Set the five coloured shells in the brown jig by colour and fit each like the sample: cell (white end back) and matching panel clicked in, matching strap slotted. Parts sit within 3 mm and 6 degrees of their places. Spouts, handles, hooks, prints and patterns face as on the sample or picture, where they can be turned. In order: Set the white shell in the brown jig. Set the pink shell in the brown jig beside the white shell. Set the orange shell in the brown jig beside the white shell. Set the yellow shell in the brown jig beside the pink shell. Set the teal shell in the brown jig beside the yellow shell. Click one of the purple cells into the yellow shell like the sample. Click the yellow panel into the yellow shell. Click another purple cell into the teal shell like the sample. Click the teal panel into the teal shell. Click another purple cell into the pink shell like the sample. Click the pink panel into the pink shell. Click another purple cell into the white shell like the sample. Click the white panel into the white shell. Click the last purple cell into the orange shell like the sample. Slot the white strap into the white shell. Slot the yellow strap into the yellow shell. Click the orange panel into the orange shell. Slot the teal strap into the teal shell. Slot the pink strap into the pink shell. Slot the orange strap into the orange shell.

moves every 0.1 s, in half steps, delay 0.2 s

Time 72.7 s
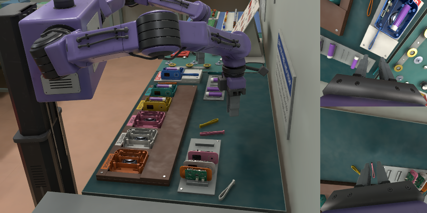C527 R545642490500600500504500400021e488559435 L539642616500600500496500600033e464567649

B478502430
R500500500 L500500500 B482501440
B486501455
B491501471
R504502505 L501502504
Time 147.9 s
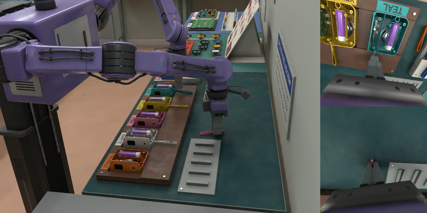C527 R537660500500600500502500400004e469578458 L510651572500600500522500598000e479534620

R471410509500444500500 L499522498
R461442513498418501500 L498528501
R452476515498400501500 L498532501
R449492515500392503500 L500536500
R448498516500390503500 L500532500
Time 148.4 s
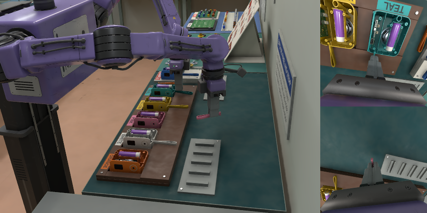C527 R532643501501600500532500405004e468566452 L510652572500600501522499597000e480535619

R448500516501390502500 L501522502
R449502518501390502500 L501502502e497504508
R451504516501390502500 L500476506e477494520
R451502516500388503500 L492450528498496501500
R448498516498390501500 L481428554500492500500
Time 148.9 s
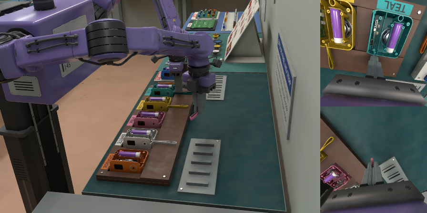C527 R522643504501600500588500452004e466563446 L510654572500600500522500597000e480535619

R447498515500400500500 L465436578500490500500e399458551
R452498512500412500500 L457460591500490500500e416424488
R460500511500420500500 L458482601498488501518e439400426
R460502511498414501500 L458496616501486502500e458392385
R455502512501404502500 L457500630502482499500e470418396
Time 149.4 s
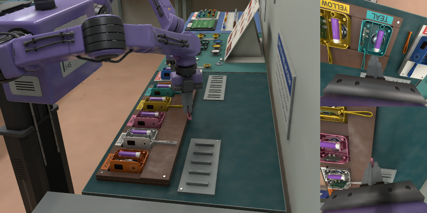C527 R512643508500600500598500519004e465560444 L505644584500600499518501598000e465525622

R448500513501396502500 L455510632503482497500e482456439
R445498516501392502500 L457524622502484499500e494488484
R448502516500398500500 L468544586
R455508515498404501500 L482560550
R462520512498420501500 L492560518
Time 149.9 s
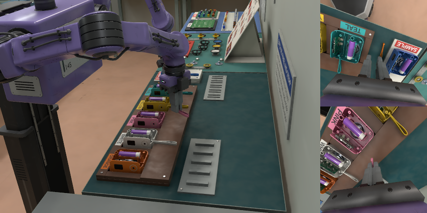C527 R503643510500600500566500575004e464557442 L496646608500600499506501600018e461516611

R470530508498434501500 L498550504
R478538506501458502500 L500532500
R487538503 L499516498
R494528502500492500500
hold
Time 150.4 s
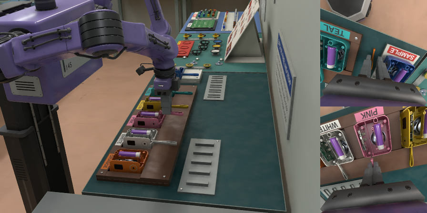C527 R496647512500600500523500597004e464558443 L495656612499600500505500600018e470521612

hold
hold
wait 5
R502504496
R502510493500502500500
R501514492
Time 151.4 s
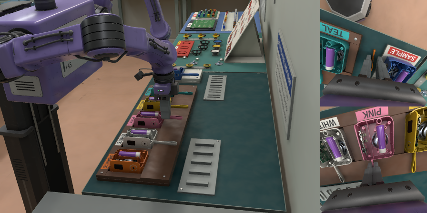C527 R496650512500600500522500598004e464559443 L495656612500600500506500600018e470521611

R500514494
R499514498
R500512500
hold
hold
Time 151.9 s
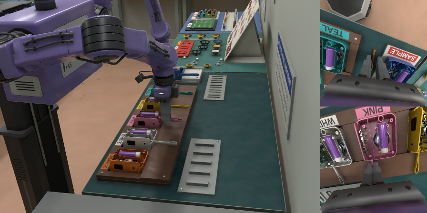C527 R496652511500600500522500597004e465561443 L495656612500600500506500600018e470521611

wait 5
R500500500
R500496500
R500494500
hold
R498500501
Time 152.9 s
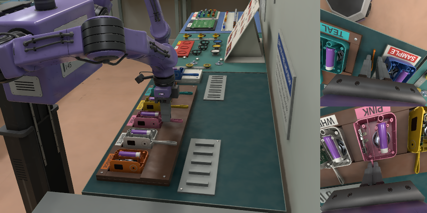C527 R496652511500600500522500597004e465561443 L495656612500600500506500600018e470521611

R498506501
R498508501
R500508500
R500506500
hold
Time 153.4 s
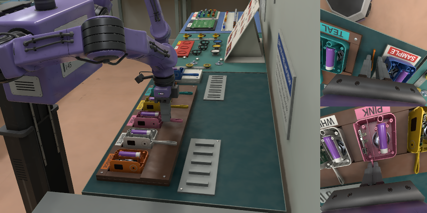C527 R496653512500600500522500597004e465561443 L495656612500600500505500600018e470521611

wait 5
R500508500
R500510500
R500514500
R499514498
R499514498
hold
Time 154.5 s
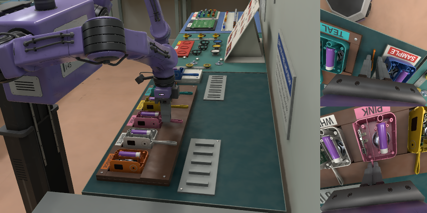C527 R496653512500600500522500597004e465561443 L495656612500600500506500600018e470521611

hold
hold
hold
hold
hold
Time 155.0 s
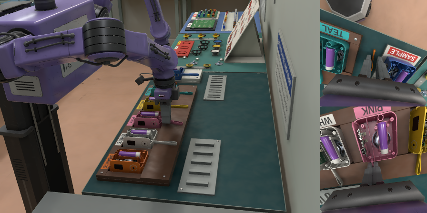C527 R496654512500600500523500597004e465562443 L495656612500600500505500600018e470521611

R499508498 L502506499
R499510498500500500510 L502514496500498500500
L502520496
L503524497
L502522499
R500498500 L500518500
R500484500 L498512501
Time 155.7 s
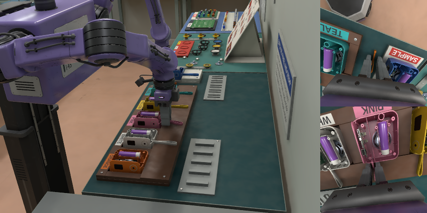C527 R496655511500600500523500597014e465562443 L495659611499600500505500600018e474523611

R500470500 L500508500
R500466500
R500474500500500500486 L499502498500500500482
hold
hold
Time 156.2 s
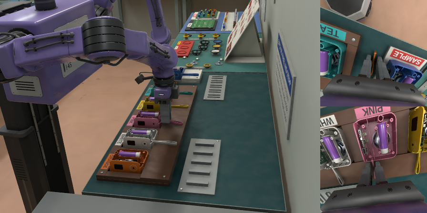C527 R496652512500600500522500597013e464560443 L495661611499600500505500600018e476524610

L500500500
hold
hold
hold
hold
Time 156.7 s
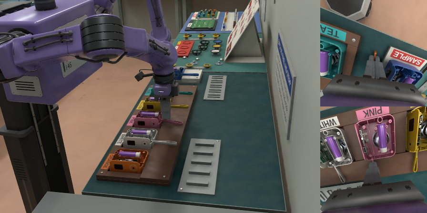C527 R496650512500600500523500597000e464560443 L495661611499600500505500600005e476524610

R500506500
R500512500 L500496500
R500518500 L500472500
R500522500 L500442497
R499524498 L507408481
R499530498 L519394457500502500500
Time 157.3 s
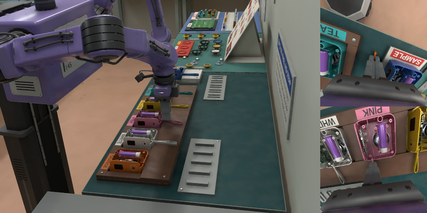C527 R496652512500600500523500597000e465560443 L495659611500600500505500600005e473522611

R499534498 L537412415
R499538498 L551444376500504500500
R500534500 L555474346500506500500
R502526499 L547492329
R502500499 L532500321498506501500
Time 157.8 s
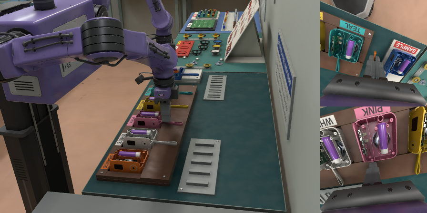C527 R496654512500600500523500597000e465562443 L500643598500600501506499600005e465513601

R500470494 L516504317
R496428480500502500500 L502504316496506501500
R487388458502506499500e462424451 L487500315497506500500
R471392414502514499500 L476498314497506500500
R460420384500518500500 L471498324
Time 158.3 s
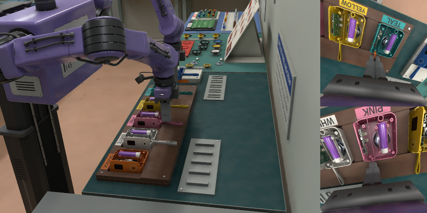C527 R496649510499600500523500597000e463557440 L506643565500600501509499600005e471513579

R466458397500516500500 L478502368498504501500e512514447
L487504421e525516502
Le539516548
Le543520568
L500502503497500500500e544524575
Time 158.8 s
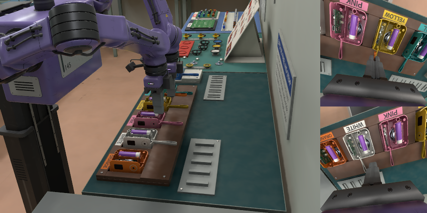C527 R491636493501600501532499595000e453549425 L502642537500600501512499599005e473515569

Le545530580
Le547538584
Le548546588
Le547558591
Le547568594
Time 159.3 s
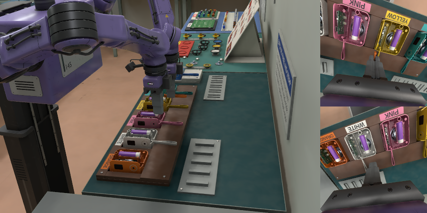C527 R491636493500600500532500595000e453549426 L501643537500600500513500599005e482521585

Le544578594
Le541588589
R499500498 Le537596585
Le530602577
Le525604571
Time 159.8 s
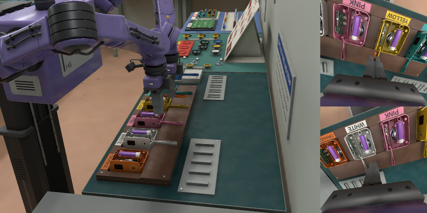C527 R491636494500600500532500595000e453549426 L501643537500600500513500599005e491536603

Le520606562
Le515604553
R499500496500502500524 L500500497e511600540
R487500458500508500500 L495500457e526568488
R471500406500516500500 L484500405500502500500e545534421
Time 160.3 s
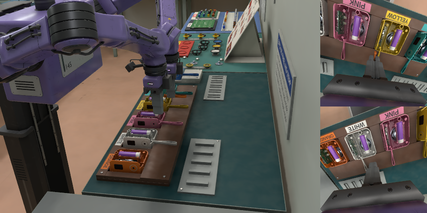C527 R491636494500600500532500595000e453549426 L502643537500600500513500599005e495556615

R456500358500522500500 L472500355500504500500e557502358
R448502330500526500500 L464498325500506500500e552492328
R444500323500528500500 L459500316e537494320
R445500327498528501500 L459498318497506500500e519498317
R444498332498528501500 L458500324497506500500e502508323
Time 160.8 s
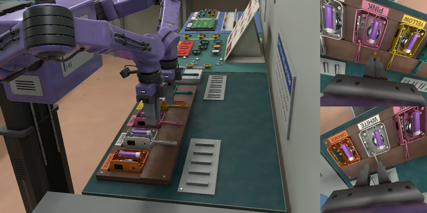C527 R485636473501600501543499590024e436548408 L498643517500600501514499599005e504560592

R444500332498528501500 L458500324497506500500e487514326
R444500332498528501500 L459500321e472522331
R446502335500526503500 L457500320497506500500e456524334
R452500351500524503500 L460502328e446532346
R458500369498520501500 L463504341497506500500e438548358
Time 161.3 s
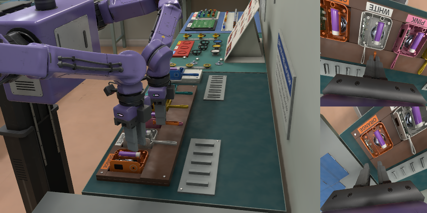C527 R474636439501600501559499581024e405555393 L491643482499600501518499598005e501563558

R465500395498518501500 L471514366e437552382
R472502416498514501500 L476524391499504498500e438550401
R481502445 L485536428e452540433
L491540460e470530462
R495500488 L500534484e487524485
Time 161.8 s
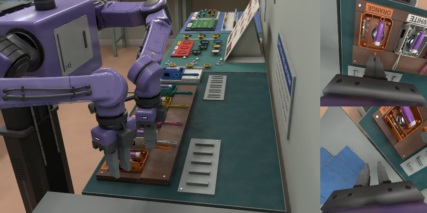C527 R467636416501600501569499573024e387569391 L484645454499600501520499598005e489572534

Le496514495
hold
hold
hold
hold
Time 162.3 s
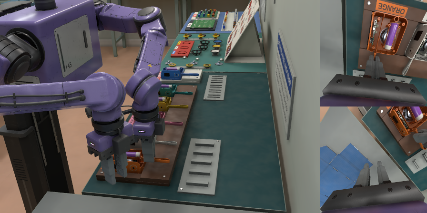C527 R466636414500600500570500572024e386570391 L483650451500600500521500598005e488575532

hold
hold
hold
L497504500
L496508498
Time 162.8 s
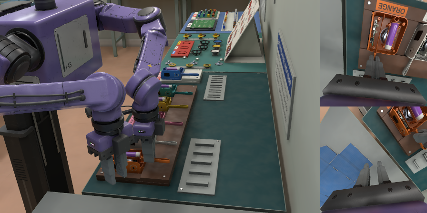C527 R466636414500600500570500572024e386570391 L483650451500600500521500598005e488575532

L496512498
L497514500
L498514501
L498512501
L500508500
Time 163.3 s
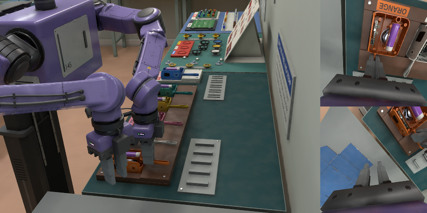C527 R466636414500600500570500572024e386570391 L483652451500600500521500598005e487576531

hold
hold
hold
hold
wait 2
L500500500
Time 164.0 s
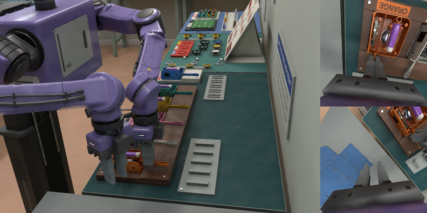C527 R466636414500600500570500572024e386570391 L483652451500600500521500598005e487576531

L500494500
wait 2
L500500500
L500504500
L500508500
L500508500
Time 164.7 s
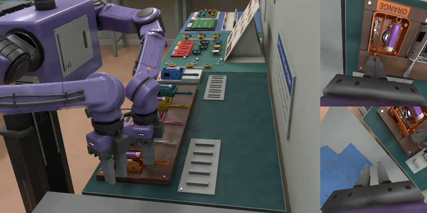C527 R466636414500600500570500572024e386570391 L483652450500600500521500598005e487576531

hold
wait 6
L500506500
L500510500
L500514500
L500514500
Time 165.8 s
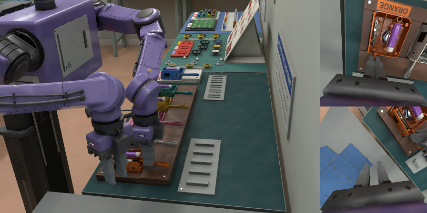C527 R466636414500600500570500572024e386570391 L483653450500600500521500598005e487576531

L500514500
hold
hold
hold
hold
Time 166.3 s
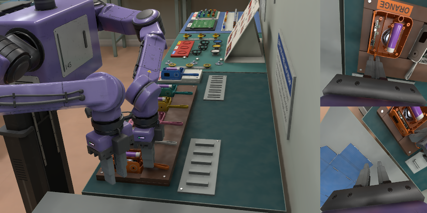C527 R466636414500600500570500572024e386570391 L483654450499600500521500598005e487577531

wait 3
L500508503499500498510
hold
L501508502
hold
L500500500
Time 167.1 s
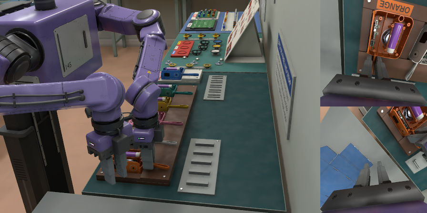C527 R466636414500600500570500572024e386570391 L483655451500600500521500598014e487577531

hold
L500498500
L500484500
L500470500
L500466500e505486506
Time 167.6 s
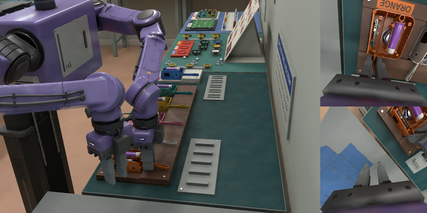C527 R466636414500600500570500572024e386570391 L483655451500600500521500598014e487577531

L500474500500500500486
L498486501
L500496500
L500506500
L500514500
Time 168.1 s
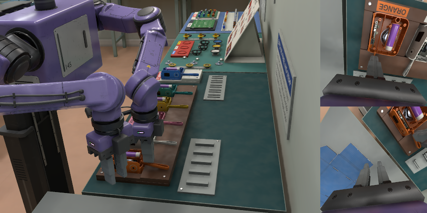C527 R466636414500600500570500572024e386570391 L483650450500600500521500598000e488575532

L498520501
L500520500
L501524502
L500530500
L501534502
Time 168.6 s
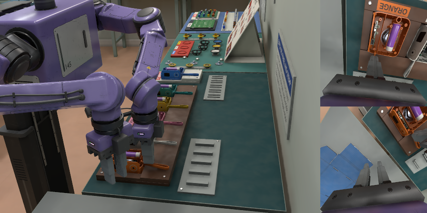C527 R466636414500600500570500572024e386569391 L483652450500600499521501598000e487575532

L501538502
L501534502
L501526502
L503502500
L503472503e507488505
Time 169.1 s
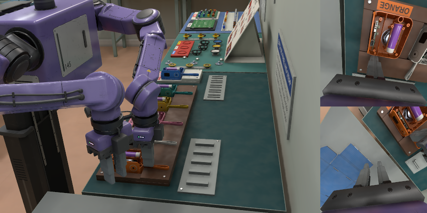C527 R465636414500600500570500572024e386569391 L482654450500600499521501598000e487576531

L502426509e513458515
L501382520e522436528
L502372554
L504394587500500500540
L508432607501500502540e553438597
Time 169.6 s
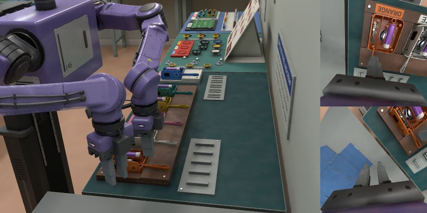C527 R466636414500600500570500572024e386570391 L483640453500600499521501598000e490569535

L509466611501500502540e550458603
L506488598501500502520e538476586
L504498581e528484569
L501500552e517494544
L501500528e508498522
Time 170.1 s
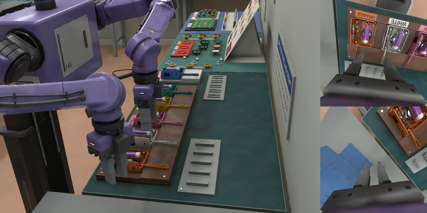C527 R466636414500600500570500572024e386570391 L484632472500600499521501598060e499560553

Le502500506
hold
hold
hold
hold
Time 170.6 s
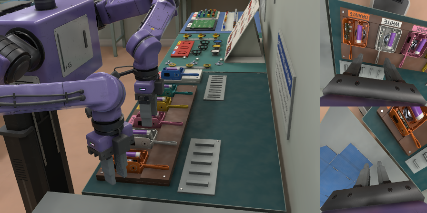C527 R466636414500600500570500572024e386569391 L484632476500600500521500598060e500559556

hold
hold
hold
hold
hold
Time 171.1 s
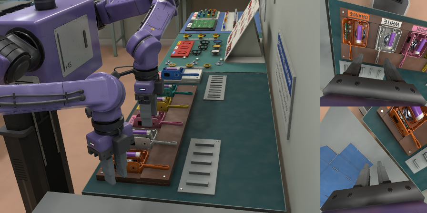C527 R466636414500600500570500572024e386569391 L484632476500600500521500598060e500559556

done
